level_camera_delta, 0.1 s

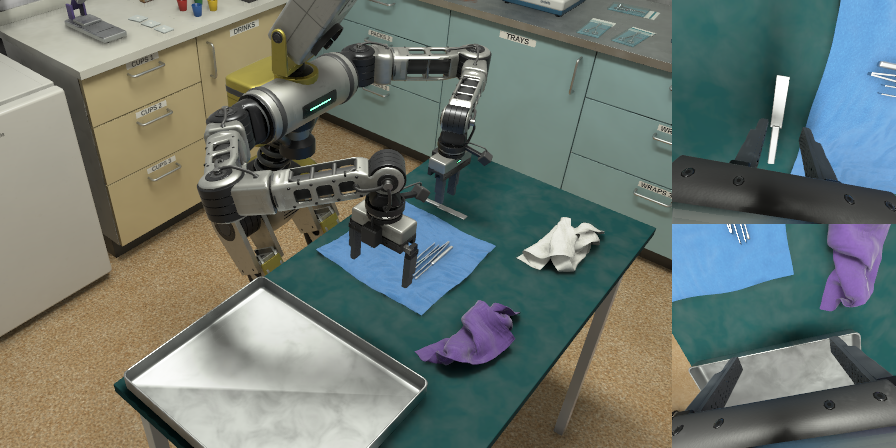R 90 821 925, 0 100 0, 76 0 -65, 110. L 278 948 1335, 0 100 0, -69 0 -72, 40. Base. Camera 1003, 0 62 79, 100 -1 0

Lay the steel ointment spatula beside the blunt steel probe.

R500500500 L502508509500491500500 B500500500
